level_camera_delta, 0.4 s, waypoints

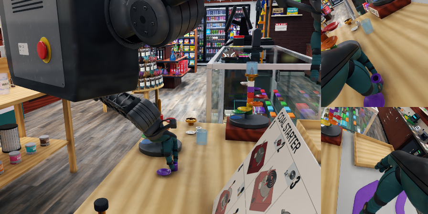R 371 97 658, 0 100 0, 70 0 71, 96, tips 15 -12 123, 21 106 124, 4 106 125, -13 107 122. L 34 413 865, 19 98 -7, -33 0 -94, 12, tips 15 -28 124, 16 -65 125, 6 -44 74, -10 -40 66. Base. Camera 437, -1 25 97, 100 2 0

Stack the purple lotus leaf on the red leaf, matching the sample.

R500500500 L500480501500503500488t501485496i502514496m500500495r500500495
